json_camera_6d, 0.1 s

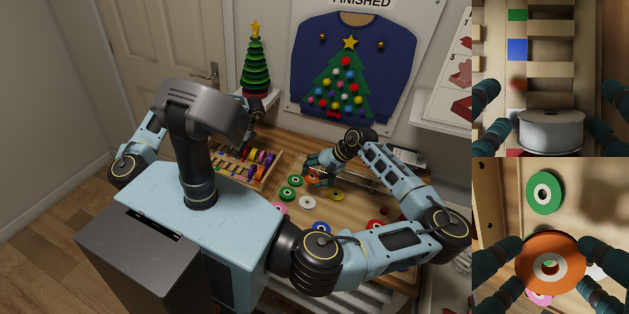R 261 62 955, -40 51 76, 79 61 1, 41, tips 19 -28 130, 19 29 131, -19 29 131, -19 -29 131. L 3 -43 1175, -29 59 76, 48 -59 65, 77, tips 19 47 131, 19 -47 131, -19 -41 132, -19 41 131. Base. Camera 802, -4 -75 -66
{"right": {"position": [0.261, 0.062, 0.955], "rotation": [0.457, -0.607, 0.650, 0.792, 0.610, 0.013], "gripper": 0.041, "thumb": [0.019, -0.028, 0.130], "index": [0.019, 0.029, 0.131], "middle": [-0.019, 0.029, 0.131], "ring": [-0.019, -0.029, 0.131]}, "left": {"position": [0.003, -0.043, 1.175], "rotation": [-0.828, -0.551, 0.105, 0.478, -0.595, 0.646], "gripper": 0.077, "thumb": [0.019, 0.047, 0.131], "index": [0.019, -0.047, 0.131], "middle": [-0.019, -0.041, 0.132], "ring": [-0.019, 0.041, 0.131]}, "base": [0.000, 0.000, 0.000]}

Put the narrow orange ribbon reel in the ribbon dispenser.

{"right": {"position": [0.211, 0.028, 0.979], "rotation": [0.473, -0.601, 0.645, 0.703, 0.698, 0.135], "gripper": 0.026, "thumb": [0.019, -0.018, 0.128], "index": [0.019, 0.011, 0.126], "middle": [-0.019, 0.011, 0.126], "ring": [-0.019, -0.011, 0.126]}, "left": {"position": [0.002, -0.055, 1.165], "rotation": [-0.828, -0.551, 0.105, 0.478, -0.595, 0.646], "gripper": 0.077, "thumb": [0.019, 0.047, 0.131], "index": [0.019, -0.047, 0.131], "middle": [-0.019, -0.047, 0.132], "ring": [-0.019, 0.047, 0.131]}, "base": [0.000, 0.000, 0.000]}
